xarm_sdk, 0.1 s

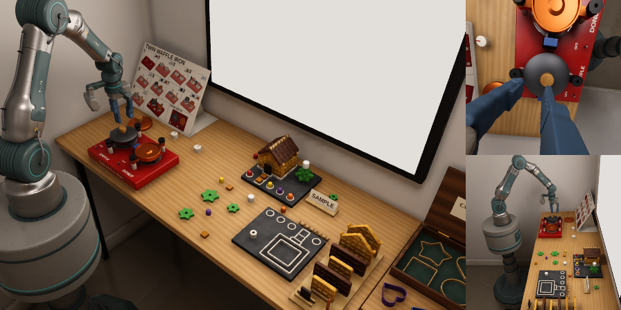R 466 239 156, -1 0 -100, -100 8 1, 35. Base. Camera -185 -1105 1139, 53 56 -63, 73 -68 0
arm.set_servo_cartesian([465.9, 239.5, 155.9, 179.3, -0.2, -94.4])
arm.set_gripper_position(329)
base.move(0.0, 0.0, 0.0)

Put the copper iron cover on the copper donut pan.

arm.set_servo_cartesian([507.4, 274.7, 159.1, 179.2, -0.3, -94.4])
